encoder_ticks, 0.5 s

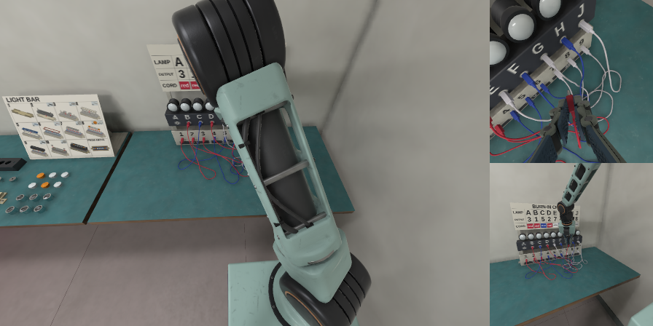R joints -40 33 -26 99 -11 34 58, 608 105 192, 37 -24 -90, -51 -86 1, 11. Torso joints 356. Camera -3 130 708, 64 -4 -77, -6 -100 0
1594,2426,1747,3178,1922,2436,2713,11,356

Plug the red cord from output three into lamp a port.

1531,2463,1824,3100,1899,2422,2652,6,356
